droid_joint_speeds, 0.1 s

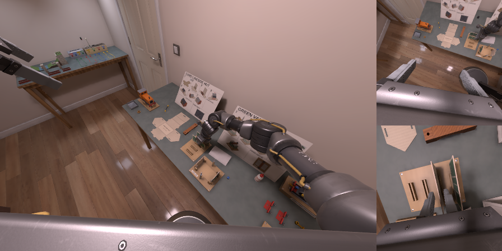R joints 63 7 -90 52 -55 -18 -98, 608 -59 69, 18 18 -97, 71 -70 0, 24. L joints 5 130 36 129 -65 30 -60, 405 370 665, 51 -5 -86, -55 -79 -28, 110. Torso joints 934. Base. Camera 128 4 806, 64 3 -76, 4 -100 0

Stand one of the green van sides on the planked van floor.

[-0.03, -0.04, -0.02, -0.11, 0.04, 0.05, -0.05, 0.79, 0.00, 0.00, 0.00, 0.00, 0.00, 0.00, 0.00, 0.00, 0.000, 0.000, 0.000, 0.00]
